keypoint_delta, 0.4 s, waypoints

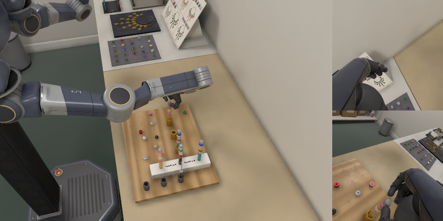R 1 825 777, -14 99 -7, -61 -3 79, 11, tips 17 29 106, 17 65 108, 7 43 74, -10 40 66, -21 39 60. L -157 558 1149, 0 100 0, -97 0 -23, 96, tips 15 12 123, 21 -106 124, 4 -106 125, -13 -107 122, -28 -104 102. Base. Camera 974, -1 74 67, 100 1 0

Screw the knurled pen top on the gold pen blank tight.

R500500498499499504505500497t500502500i500498499m500501499r500500500l500500500 L500500499500499500500499500 B500500500
